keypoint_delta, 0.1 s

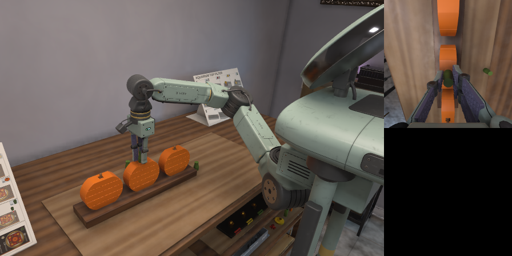R -146 495 841, 0 100 0, -68 0 73, 19. Base. Camera 654, 2 41 91, 100 -6 0

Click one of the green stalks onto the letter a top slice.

R499498499516500484485500517
